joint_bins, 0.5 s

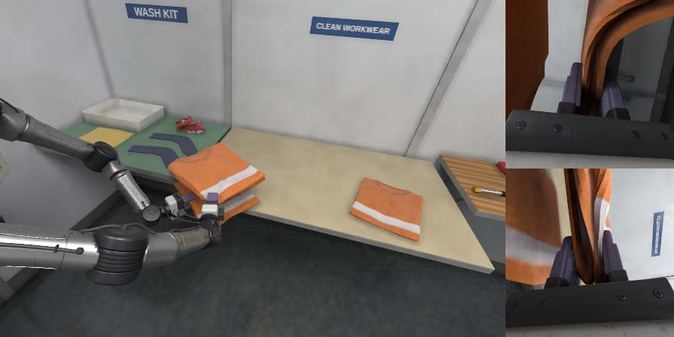R joints 71 15 -120 53 60 49 -63, 662 -4 921, 39 92 5, -2 -5 100, 27. L joints 43 21 -92 72 -47 -77 29, 601 144 812, 97 22 0, 0 0 -100, 19. Torso joints 395. Base. Camera 486 -695 1555, 36 74 -57, 91 -41 5

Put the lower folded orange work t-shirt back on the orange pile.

128 128 128 128 128 128 128 0 124 132 125 144 127 115 123 0 128 128 128 128
